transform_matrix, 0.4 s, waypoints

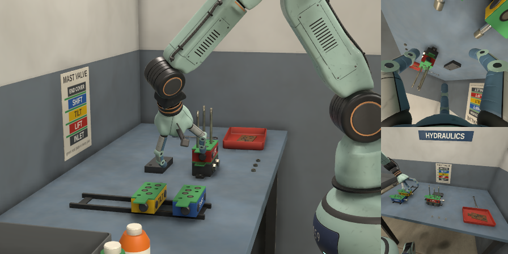R 358 -203 126, -22 -55 -81, 93 -38 1, 106, tips 0 -62 147, 53 30 147, -53 31 146. Base. Camera 583 1232 505, -17 -96 -22, -98 17 0
matrix: 0.309 0.926 -0.215 0.358 0.744 -0.376 -0.552 -0.203 -0.593 0.010 -0.805 0.126; gripper: 0.106; thumb: 0.000 -0.062 0.147; index: 0.053 0.030 0.147; middle: -0.053 0.031 0.146
base: 0.000 0.000 0.000

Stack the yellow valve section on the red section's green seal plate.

matrix: 0.375 0.926 -0.047 0.432 0.918 -0.378 -0.121 -0.096 -0.130 0.003 -0.992 0.103; gripper: 0.107; index: 0.053 0.031 0.147
